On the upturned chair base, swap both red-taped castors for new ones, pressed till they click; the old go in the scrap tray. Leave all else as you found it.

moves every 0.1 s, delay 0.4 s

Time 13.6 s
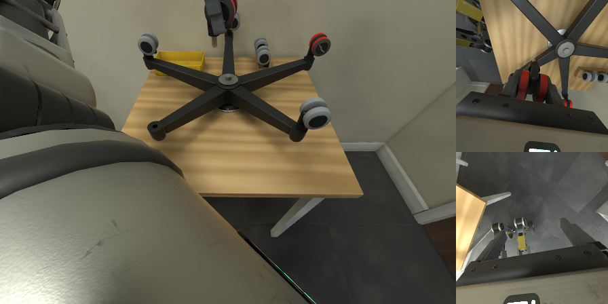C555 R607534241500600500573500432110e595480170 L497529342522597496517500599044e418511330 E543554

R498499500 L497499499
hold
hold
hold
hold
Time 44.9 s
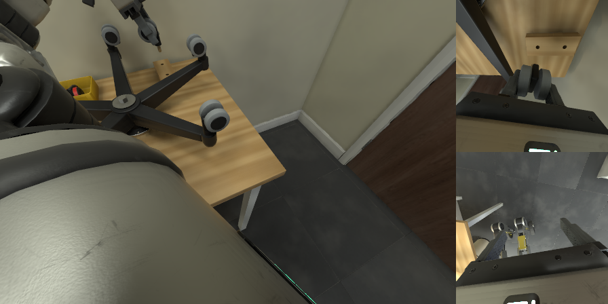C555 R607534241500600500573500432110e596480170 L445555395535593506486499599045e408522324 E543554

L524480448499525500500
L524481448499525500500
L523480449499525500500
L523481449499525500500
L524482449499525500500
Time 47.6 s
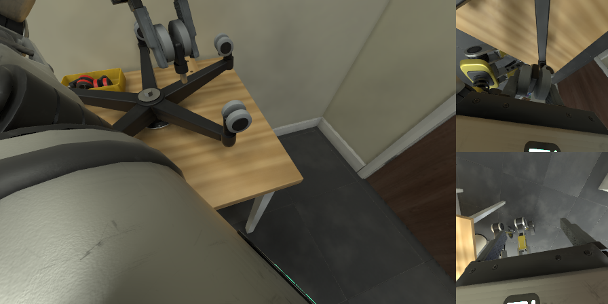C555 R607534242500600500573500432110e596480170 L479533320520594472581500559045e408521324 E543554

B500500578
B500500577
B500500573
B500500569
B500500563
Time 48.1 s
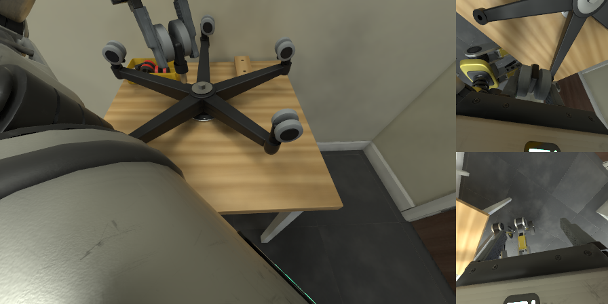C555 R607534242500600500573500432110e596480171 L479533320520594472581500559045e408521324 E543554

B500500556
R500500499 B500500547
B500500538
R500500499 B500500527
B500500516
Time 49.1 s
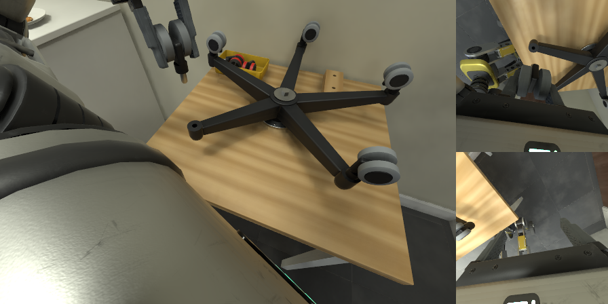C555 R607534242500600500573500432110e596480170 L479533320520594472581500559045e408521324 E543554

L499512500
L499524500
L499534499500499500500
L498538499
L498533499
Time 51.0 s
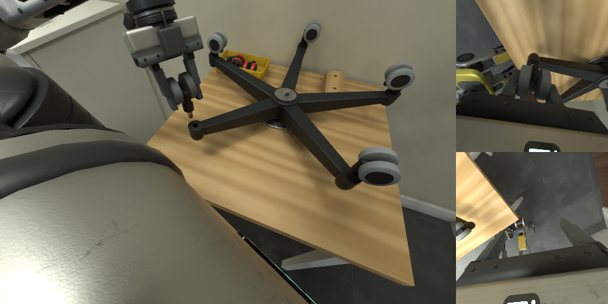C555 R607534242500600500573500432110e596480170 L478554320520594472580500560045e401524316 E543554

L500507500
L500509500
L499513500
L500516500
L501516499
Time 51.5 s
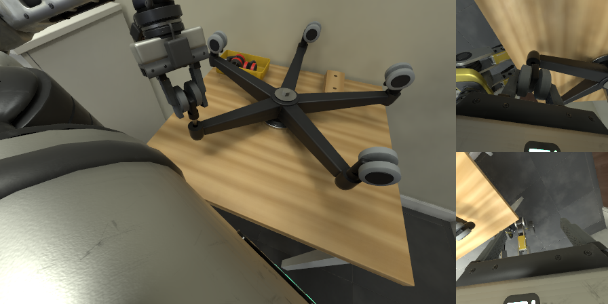C555 R607534242500600500573500432110e596480170 L481557317520594472580500560045e402523317 E543554

L501515498
L502512499
L502511499500500500500
L501507499
L501502500
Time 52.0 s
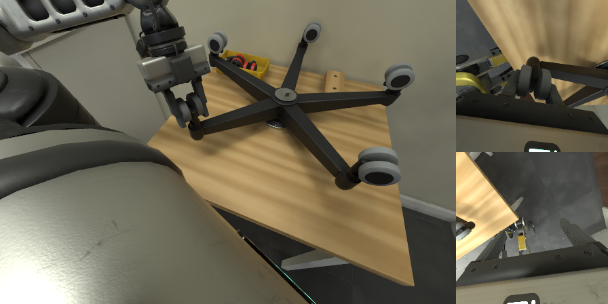C555 R607534242500600500573500432110e596480170 L481564318520594473580500560045e401524316 E543554

L500500500
L500498500
L500497500
hold
hold
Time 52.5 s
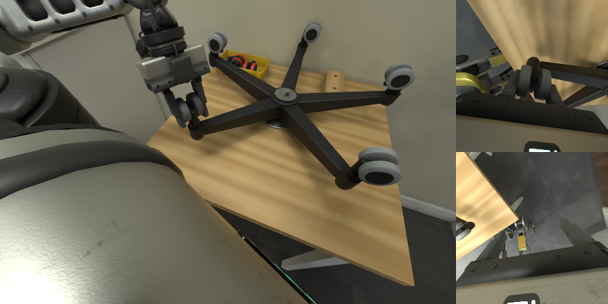C555 R607534242500600500573500432110e596480170 L481563317520594473580500560045e400523315 E543554

L500498500500500500523
hold
L500498501
hold
L499494502
L496482504
L495470510501500501506
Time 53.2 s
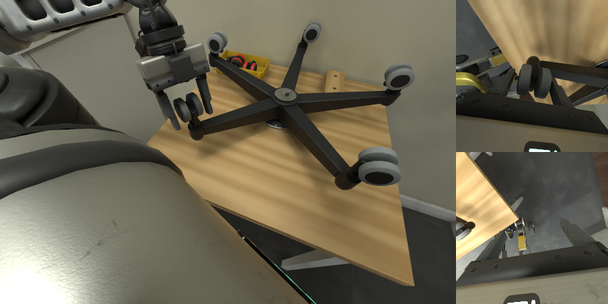C555 R607534242500600500573500432110e596480170 L481563317521594473580500560068e400523315 E543554

L495459517503500503500
L501457526508500506532
L510461536513500510500
L517469539515500511507e544485536
L520478536513500510500e538478526
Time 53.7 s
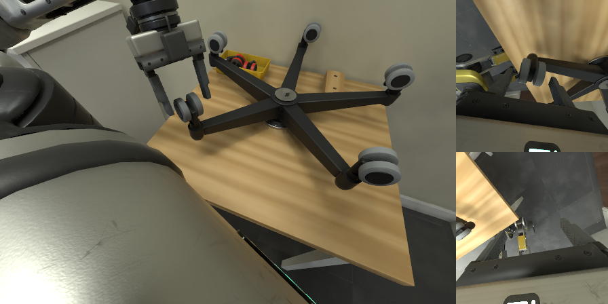C555 R607534242500600500573500432110e596480170 L479553321519595474580500560074e401523316 E543554

L518486532511500508500e528474515
L513498524507500505500e516483507
L508507515504500502500
L504508508
hold
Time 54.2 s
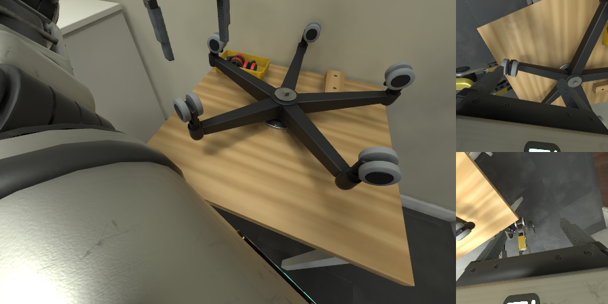C555 R607534242500600500573500432110e596480170 L486535339503600495580500560110e419516333 E543554

hold
hold
hold
hold
hold
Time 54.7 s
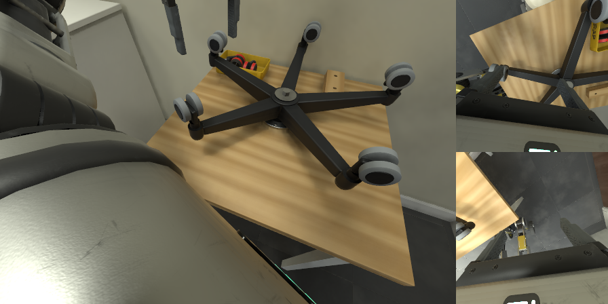C555 R607534242500600500573500432110e596480170 L489537345500600500580500560110e424512335 E543554

hold
hold
hold
hold
hold
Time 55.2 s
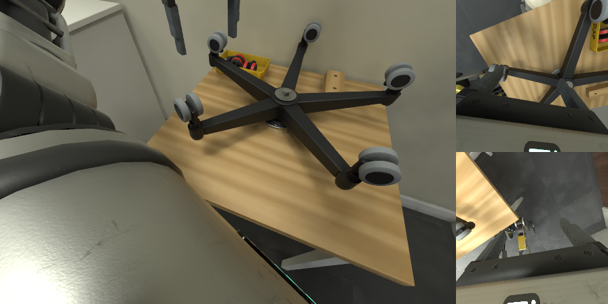C555 R607534242500600500573500432110e596480170 L489537345500600500580499560110e424512335 E543554

hold
hold
hold
hold
hold
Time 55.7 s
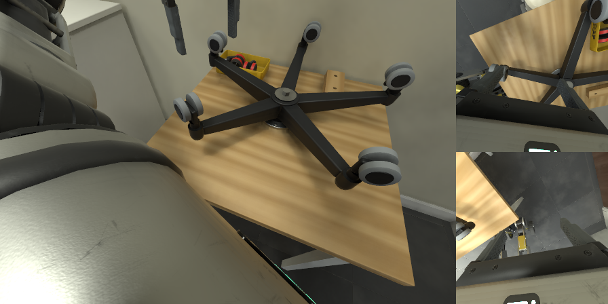C555 R607534242500600500573500432110e596480170 L489537345500600500580499560110e424512335 E543554

done
